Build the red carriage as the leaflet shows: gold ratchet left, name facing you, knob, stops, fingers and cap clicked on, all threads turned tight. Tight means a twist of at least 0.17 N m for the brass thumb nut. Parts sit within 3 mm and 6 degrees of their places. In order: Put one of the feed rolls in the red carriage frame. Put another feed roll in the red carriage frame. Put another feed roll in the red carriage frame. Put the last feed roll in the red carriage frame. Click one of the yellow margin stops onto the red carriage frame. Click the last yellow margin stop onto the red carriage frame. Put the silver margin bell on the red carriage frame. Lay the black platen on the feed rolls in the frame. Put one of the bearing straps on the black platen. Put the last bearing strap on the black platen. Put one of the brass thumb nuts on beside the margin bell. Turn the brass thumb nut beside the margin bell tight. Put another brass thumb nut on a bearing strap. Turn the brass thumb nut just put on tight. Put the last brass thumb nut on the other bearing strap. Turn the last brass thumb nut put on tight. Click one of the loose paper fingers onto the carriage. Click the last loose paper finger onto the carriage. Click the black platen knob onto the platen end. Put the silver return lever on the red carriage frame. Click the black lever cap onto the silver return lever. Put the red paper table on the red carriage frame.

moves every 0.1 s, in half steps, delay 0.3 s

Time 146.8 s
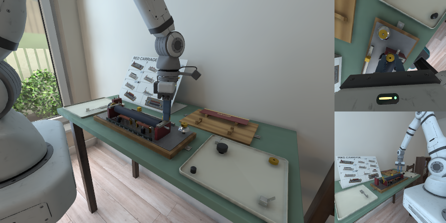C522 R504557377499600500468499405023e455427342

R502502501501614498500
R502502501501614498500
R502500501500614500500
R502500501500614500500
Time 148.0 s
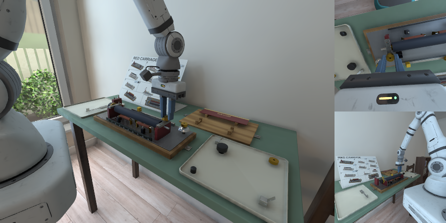C522 R504557377500600500426500567023e455426342

R502500501500500500510
R502500501500500500508
hold
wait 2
R498500499
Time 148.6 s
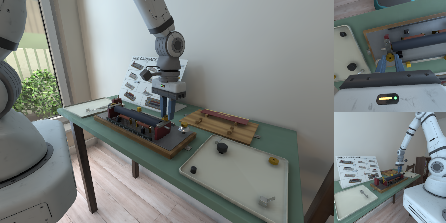C522 R504557378500600500426500567031e455427342

R498500499500476500500
R497500500500434500500
R499500502500402500500
R500500500500388500500
R500500500500386500500
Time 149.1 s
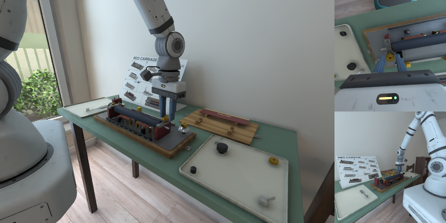C522 R504557377500600500419500559031e455427342

R498500499500386500500
R498500499500388500500
R500500500500388500500
R500500500500388500500
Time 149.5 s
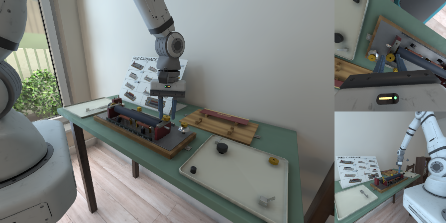C522 R504557378500600500401500487031e455427342

R500500500500388500500
R500498500500386500500
R501498498500386500500
R501500498500386500500
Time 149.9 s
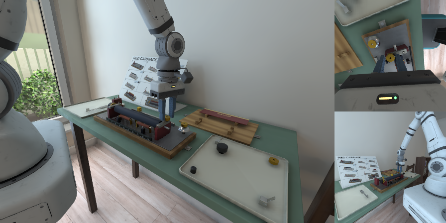C522 R504557378500600500439500421031e455427342

R500500500500388500500
R500500500500388500500
R500500500500388500500
R501500498500386500500
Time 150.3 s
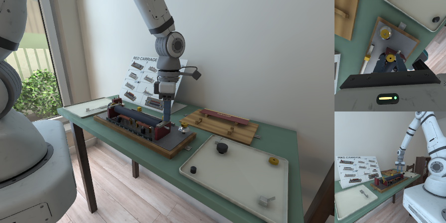C522 R504557377499600500513500401031e455427342

R500500500500386500500
R500498500498388499500
R500498500498388499500
R500500500500388500500
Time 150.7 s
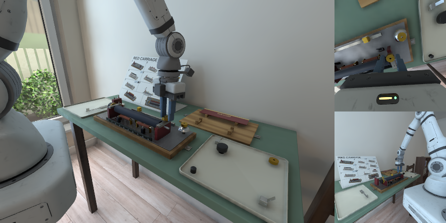C522 R504557377499600500579501438031e455427342

R500500500500386500500
R500500500500386500500
R500500500500388500500
R500500500500388500500
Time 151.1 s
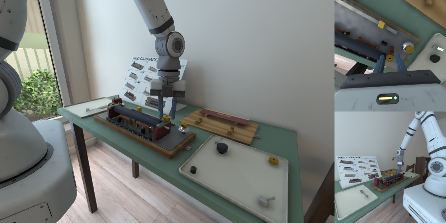C522 R504557377499600499599501511031e455427343

R500500500500388500500
R500498500500386500500
R500500500500386500500
R500500500500388500500
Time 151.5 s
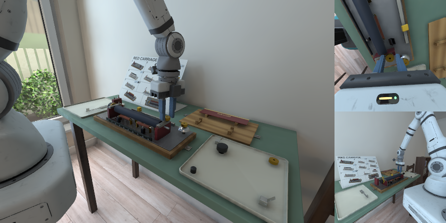C522 R504557377500600499563501578031e455427342

R500500500500388500500
R500498500500410500482
R500500500500452500500
hold
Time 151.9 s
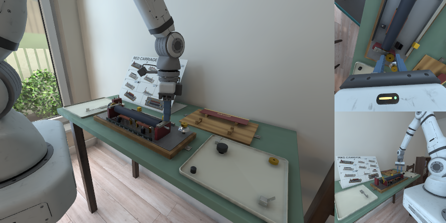C522 R504557377500600499490501599031e455427342

R500500500500498500500
hold
hold
hold
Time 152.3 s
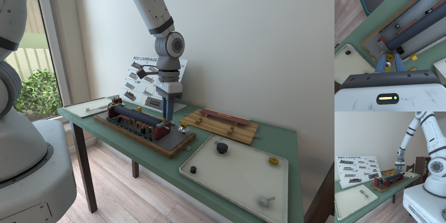C522 R504557377500600499459501591024e455427342

hold
R499500502500544500500
R500500500500588500500
R500500500500612500500
R499500502500614500500
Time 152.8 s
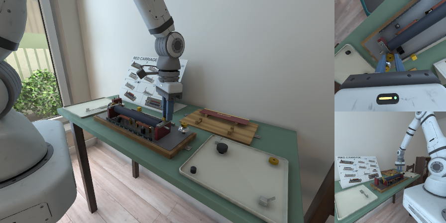C522 R504557377500600499467501595024e455427342

R499500502500614500500
R499500502500614500500
R499500502500614500500
R499500502500614500500
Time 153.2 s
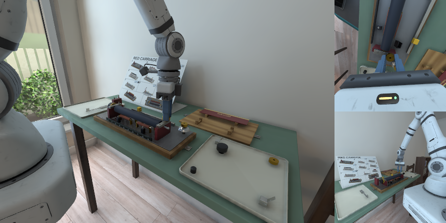C522 R504557377500600499543501590024e455427342

R499500502500614500500
R500500503500614500500
R500500503500614500500
R500500503501612498500
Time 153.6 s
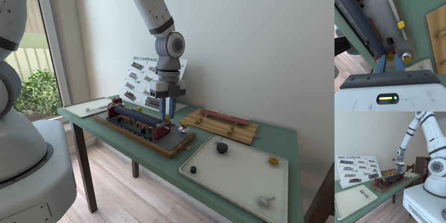C522 R504557377499600499594501533024e455427342

R500500503501612498500
R500500503501614498500
R500498503500614500500
R500498503500614500500
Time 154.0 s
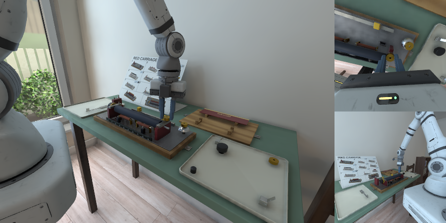C522 R504557377499600499586500449024e455427342

R500498503501614498500
R502498504501614498500
R503498502501614498500
R502498501500614500500
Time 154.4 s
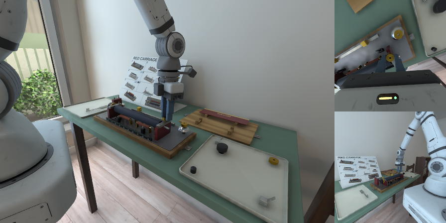C522 R504557377499600499534500406024e455427342

R502498501500614500500
R502498501500614500500
R502498501501614498500
R502498501501612498500
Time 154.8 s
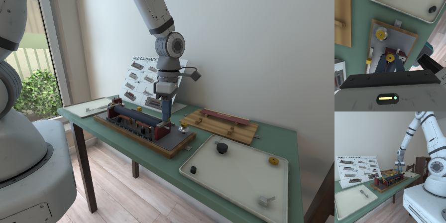C522 R504557377499600500457499410024e455427342

R502498501500612500500
R502498501500614500500
R502498501500614500500
R502498501500614500500
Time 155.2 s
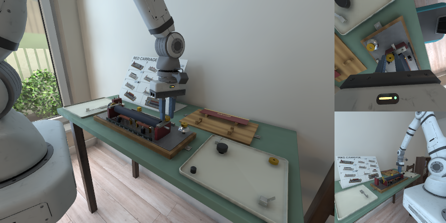C522 R504557378499600500406500466024e455427342

R500498500500614500500
R500498500500606500510
R500498500500570500508
hold
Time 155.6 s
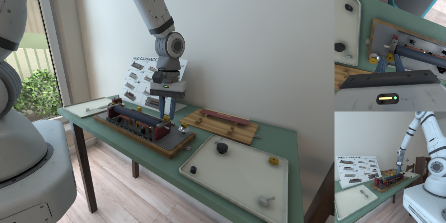C522 R504557378500600500410500543024e455427342

hold
hold
hold
hold
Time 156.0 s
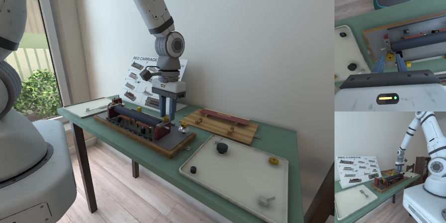C522 R504557378500600500427500568032e455427342

hold
hold
hold
R500502500
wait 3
R498498499500458500500
R500498500500414500500
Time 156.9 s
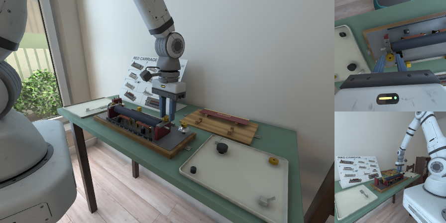C522 R504557378500600500427500568032e455427342

R500500500500388500500
R500500500500388500500
R498500499500388500500
R498500499500386500500
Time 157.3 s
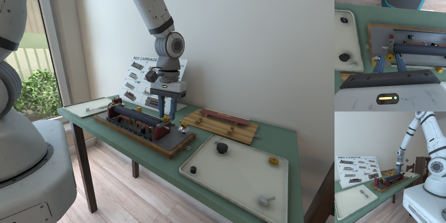C522 R504557378500600500404500527032e455427342

R500500500500386500500
R500500500500386500500
R500498500500388500500
R498498499500388500500
